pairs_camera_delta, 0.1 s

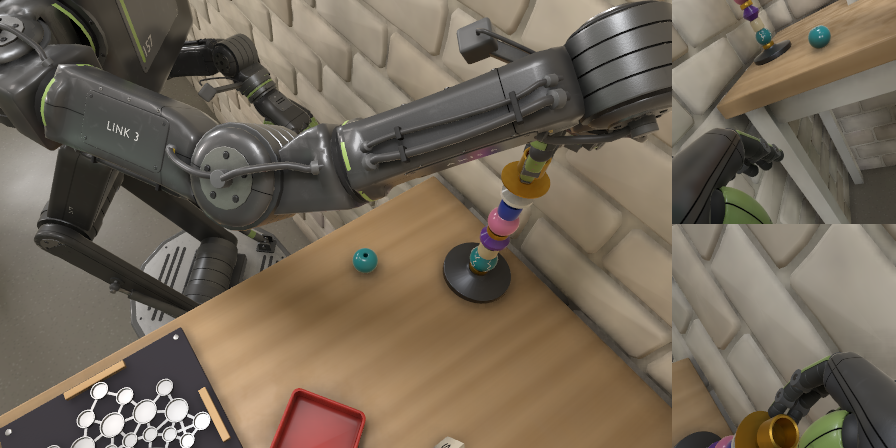R 222 -71 522, -2 57 82, 49 -71 50, 23, tips 16 26 124, 24 64 125, 6 64 125, -10 42 57, -22 42 51. L -84 -120 918, 12 78 61, -82 -27 50, 96, tips 15 12 123, 21 -106 124, 4 -106 125, -13 -107 122, -28 -104 102. Base. Camera 1553, 1 -56 -83

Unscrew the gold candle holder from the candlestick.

R: position x=+0 y=+0 z=-1 rotation rx=-0.4 ry=+5.8 rz=+8.1 grip=+6 thumb thumb_x=+0 thumb_y=-3 thumb_z=+0 index index_x=+0 index_y=+4 index_z=+0 middle middle_x=+0 middle_y=+4 middle_z=+0 ring ring_x=+0 ring_y=+0 ring_z=+0 little little_x=+0 little_y=-1 little_z=+0 | L: position x=+0 y=+0 z=+0 | base forward=+0 left=+0 turn_left=+0.0
